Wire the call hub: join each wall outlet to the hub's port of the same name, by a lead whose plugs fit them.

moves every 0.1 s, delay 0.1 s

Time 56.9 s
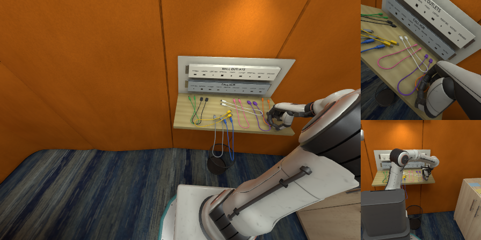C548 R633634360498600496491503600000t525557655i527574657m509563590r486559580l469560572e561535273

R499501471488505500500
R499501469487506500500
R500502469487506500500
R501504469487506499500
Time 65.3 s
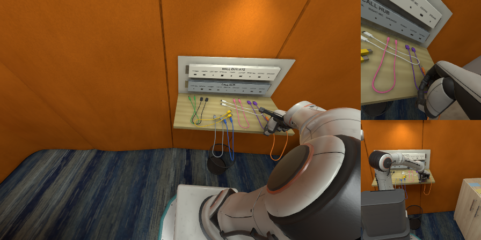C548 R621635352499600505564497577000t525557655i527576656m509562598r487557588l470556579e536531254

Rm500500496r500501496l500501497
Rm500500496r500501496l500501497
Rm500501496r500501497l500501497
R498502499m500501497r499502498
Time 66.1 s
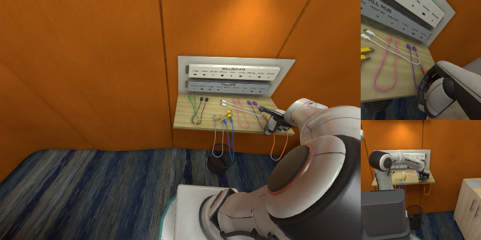C548 R620634351499600499562501578000t525557655i527576657m509564589r486559580l469559572e536531254

R491497481486495502500
R490500479485494502500
R491503477485493503500
R491506476487493503500
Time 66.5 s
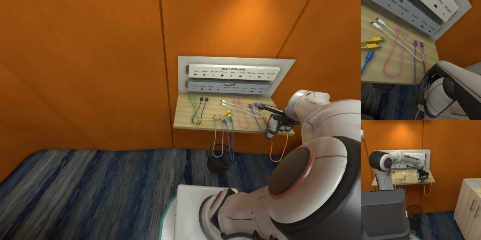C548 R616633342498598480556518581000t525557655i527576657m509564589r486561579l469560572e536531253

R493508476489494503500
R494510476490494504500
R495512477490494504500
R495513478490494503500
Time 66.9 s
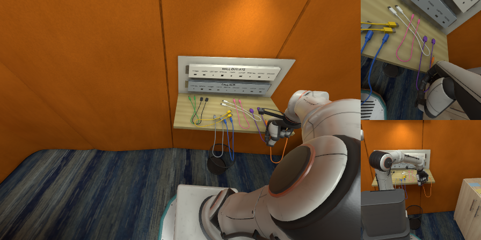C548 R613636331496593463547534581000t525557655i527576657m509564589r486561579l469560572e537531254

R495513481492495503500
R496514484494497502500
R497515486496498501500
R497516487497499501500
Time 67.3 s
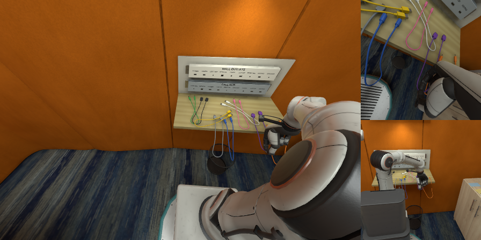C548 R611642322495588453540545580000t525557655i527576657m509564589r486561579l469560572e538531255

R498516488498499501500
R498515489498499501500
R499508494
R499502498499499500500
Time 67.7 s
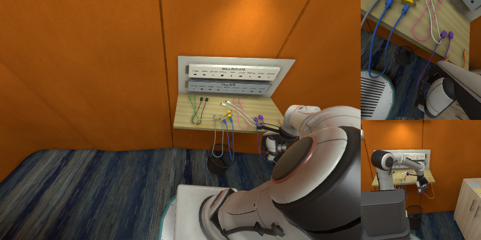C548 R610649317495586449538549579000t525557655i527576657m509564589r486561579l469560572e538531256

hold
R500500500500500500500
hold
hold
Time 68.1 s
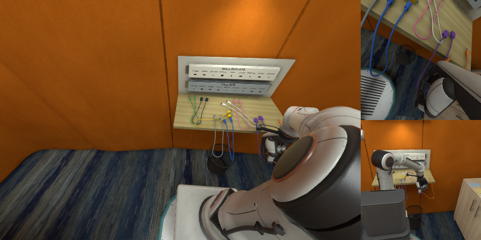C548 R610649316495586449537549579000t525557655i527576657m509564589r486561579l469560572e539531256

R500492499
R500484498
R501481497
R501482497
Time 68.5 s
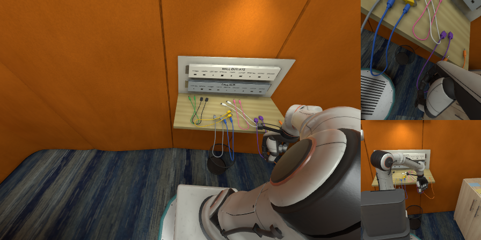C548 R610646316495586449537549579000t525557655i527576657m509564589r486561579l469560572e537531255

R501482499
R501481500
R501480500
R502478502500500500500
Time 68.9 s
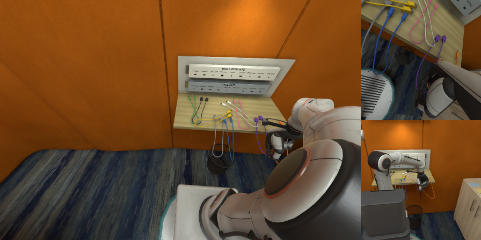C548 R610638315495586449537549579000t525557655i527576657m509564589r486561579l469560572e535531252

R502478503
R502478504501500500500
R502478506
R503478508502501500500
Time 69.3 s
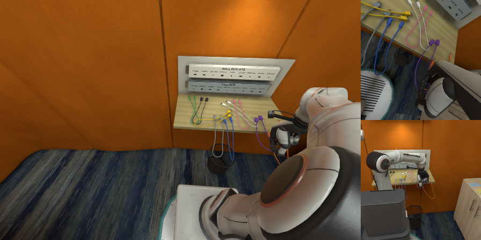C548 R611629316496587450537548580000t525557655i527576657m509564589r486561579l469560572e533532251

R503479511503500500500
R503480513503500500500
R503481515504500500500
R503482517504500500500
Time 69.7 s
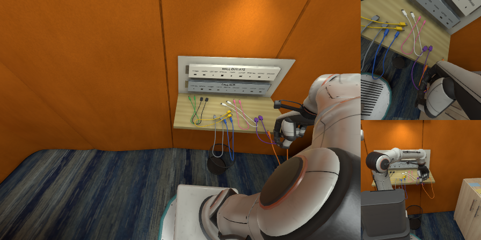C548 R612619321496589454538544581000t525557655i527576657m509564589r486561579l469560572e533532251

R503484518505500500500
R503487520506500500500
R503488520506500500500
R503488521506500500500
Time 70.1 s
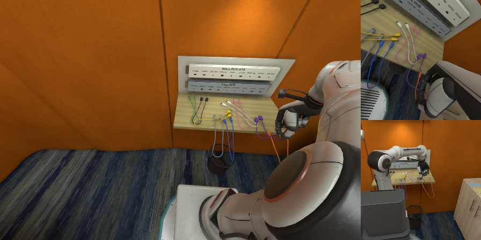C548 R614613330496592460537538585000t525557655i527576657m509564589r486561579l469560572e535531252

R503490520507501499500
R502491520507501499500
R502492520507500499500
R502493521507500499500
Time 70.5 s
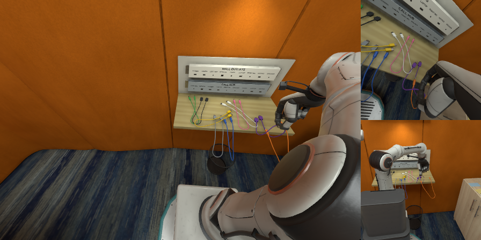C548 R615609338497595468538531587000t525557655i527576657m509564589r486561579l469560572e537531254

R502494520507500500500
R501494517506500500500
R501496510504500500500
hold
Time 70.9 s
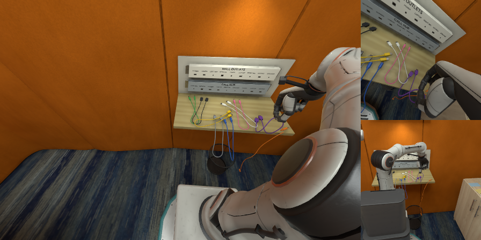C548 R616606348497597477538522590000t525557655i527576657m509564589r486561579l469560572e538531256

R500500500
hold
hold
hold
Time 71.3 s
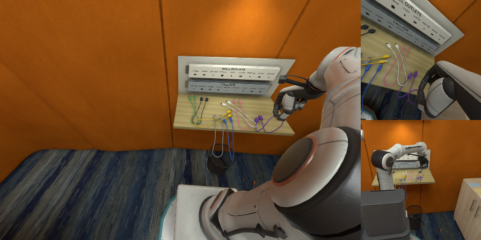C548 R616605350497598479538521590000t525557655i527576657m509564589r486561579l469560572e538531256

hold
hold
hold
R499507490498500500500
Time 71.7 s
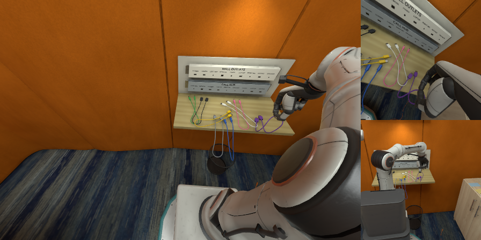C548 R616605350497598479538520590000t525557655i527576657m509564589r486561579l469560572e538531256

R498515481495500500500
R498519477494500500500
R498521476493500500500
R498523475492500501500
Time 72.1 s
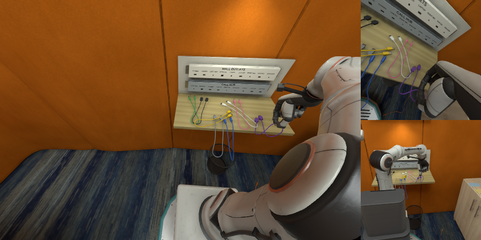C548 R615612341497596472538527588000t525557655i527576657m509564589r486561579l469560572e537531254

R498525477492500501500
R498527479492500500500
R498528481492500500500
R498529483492499500500
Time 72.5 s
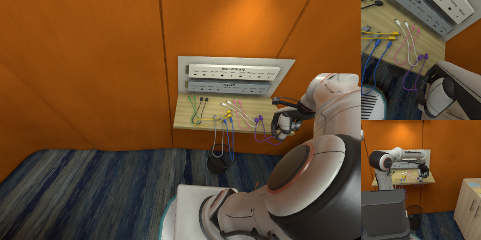C548 R615622332496593463538536585000t525557655i527576657m509564589r486561579l469560572e536531254

R498528485493499501500
R498527488494500501500
R499524490495500500500
R498523493
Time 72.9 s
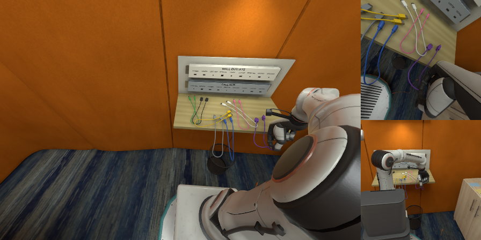C548 R614635324495588452537546581000t525557655i527576657m509564589r486561579l469560572e539531256

R499521495499500499500
R499521495499500500500
R499521497499500500500
R499521497499500500500
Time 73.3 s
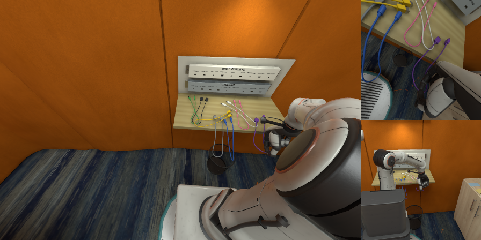C548 R613645321495586450537548579000t525557655i527576657m509564589r486561579l469560572e541531258

R499518497
R499510498
R499503499500500499500
R500499500
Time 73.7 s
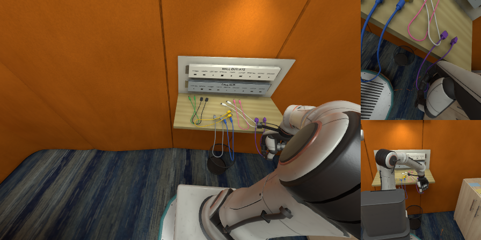C548 R613652321495586449537549579000t525557655i527576657m509564589r486561579l469560572e543531261

hold
hold
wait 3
Rt500505496i500495496m500499503r500499502l501499502
Rt500496498i499505498m500499508r500496505l502497507
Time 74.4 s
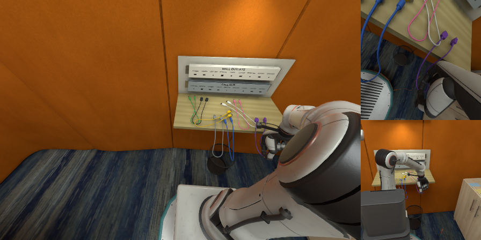C548 R613651321495586449538549579000t525557655i527576657m509564589r486561579l469560572e543531260

Rt500489500i498512500m499498514r500497511l501498506
Rt500488501i498512501r500499507l501498509
Rt500492501m500500507r500500504
Rm500500503r500500503l500498504
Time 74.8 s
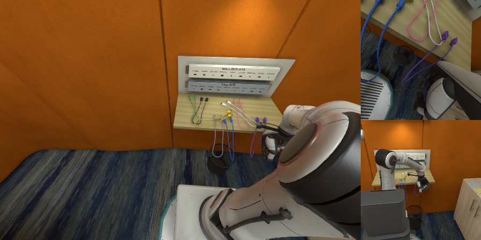C548 R613651321495586449538549579005t525547654i525586656m509562602r486558589l470557580e543531260

Rr500500503l500500502
Rr500500503
hold
R500499500
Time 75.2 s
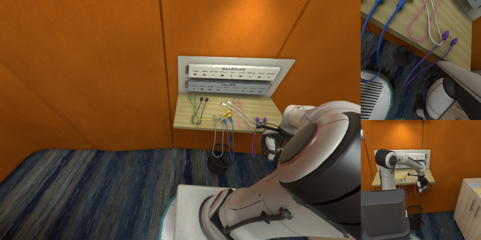C548 R613651321495586449538549579010t525544655i525589657m509561605r486557593l470556585e543531260

R502495499
R504489497t500498500i500502500
R513489492501498501500t500497500i500503500
R524493487503497502500
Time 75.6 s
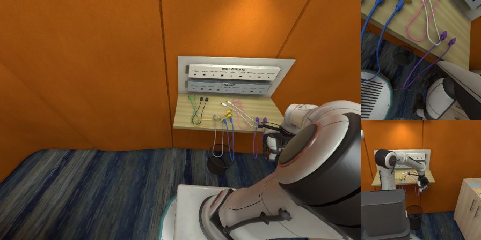C548 R614650320495586449538549579010t525544655i525589657m509561605r486557593l470556585e542531260

R535497481504495503500
R541499478506494503500
R543504475508493503500
R542509473509493502500
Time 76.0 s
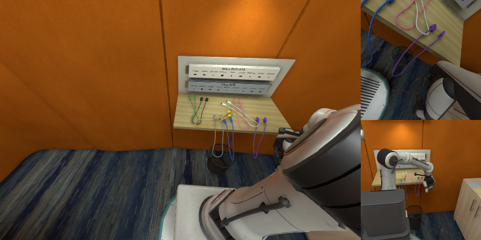C548 R626647314495588454531545584014t525542655i525592657m509561605r486557593l470556585e546531262

R542513473510493501500
R541515474510492501500
R541518475510491501500
R540521476510491501500
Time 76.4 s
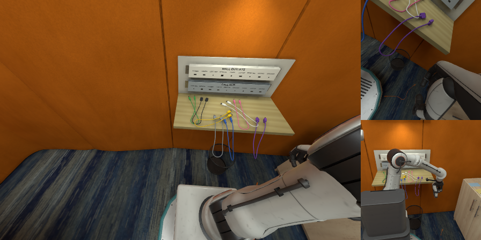C548 R647653302496595469519531593014t525542655i525592657m509562605r486557593l470556585e560533264

R539523476510492501500
R539525477510492500500
R535529478510491500500
R532533478509492500500
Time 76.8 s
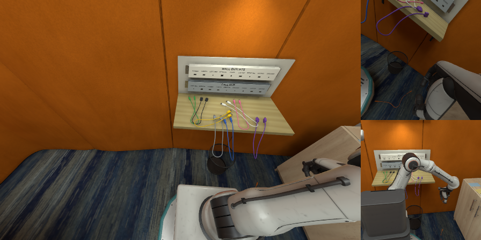C548 R664663292497599484506516599014t525542655i525592657m509562605r486557593l470556585e581540262

R526535479507493499500
R521537480506493499500
R515532484505495499500
R511524489504497499500
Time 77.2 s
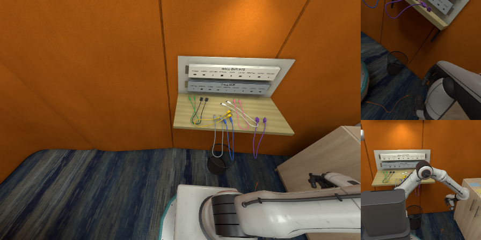C548 R676679284498600496494503600014t525542655i525592657m509562605r486557593l470556585e600554257

R506512494502498499500
hold
R499499500
hold
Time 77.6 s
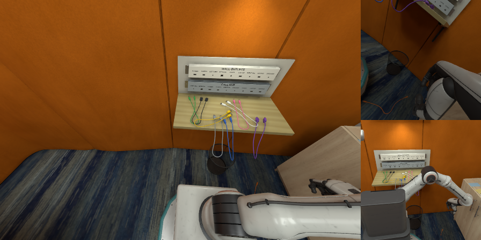C548 R680686280499600501491499600014t525542655i525592657m509561605r486557593l470556585e606560254

hold
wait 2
R499498501
hold
hold
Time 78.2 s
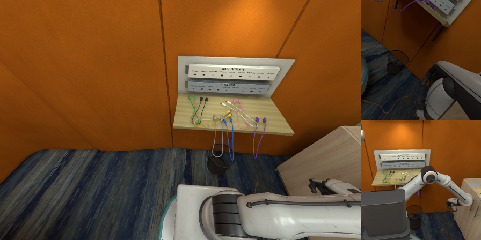C548 R680686280499600500491500600014t525542655i525592657m509561605r486557593l470556585e605559254

hold
R499500500
R499503500
R499507500e500507500
R500510500e499512500
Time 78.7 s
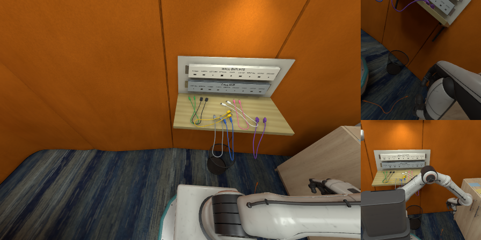C548 R680686281499600500491500600014t525542655i525592657m509561605r486557593l470556585e606559254

R500513500e499516500
R500517500e499518500
R499521500e500521500
R499524501e501522500
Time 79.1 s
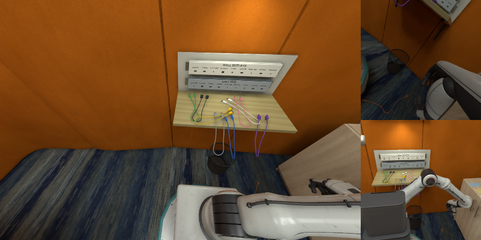C548 R680686280499600500491500600014t525542655i525592657m509561605r486557593l470556585e606559254

R499524501e502522500
R499522500e501521500
R500519500e500520500
R500519500e500520500
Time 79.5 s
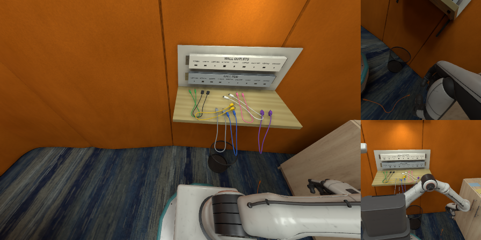C548 R679688281499600500491500600014t525542655i525592657m509562605r486557593l470556585e606560254

R499518500e499519500
R499518500e499519500
R500518501e499519500
R500520501e500521500
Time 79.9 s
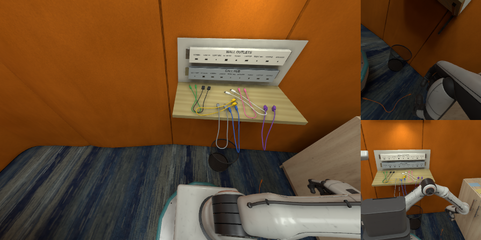C548 R679687280499600500491500600014t525542655i525592657m509561605r486557593l470556585e606561254

R499519500e499520500
R499520500e500520500
R500520500e500520500
R500519500e500520500
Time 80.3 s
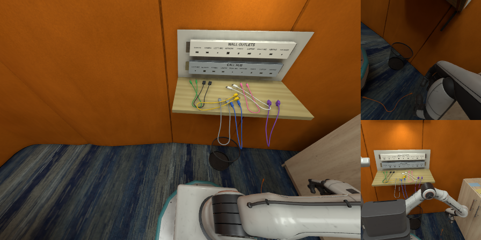C548 R680687281499600500491500600014t525542655i525592657m509561605r486557593l470556585e606560254

R499518500e499519500
R499518500e499519500
R500520500e500520500
R500520500e500520500
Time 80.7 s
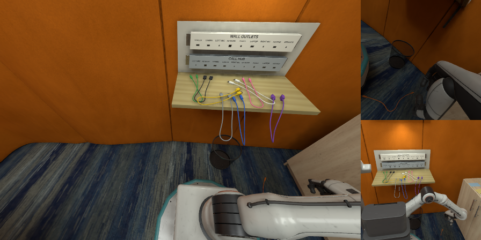C548 R680687281499600500491500600014t525542655i525592657m509561605r486557593l470556585e606560254

R499518500e499519500
R499519501e499520500
R500521501e500521500
R500520500e500520500
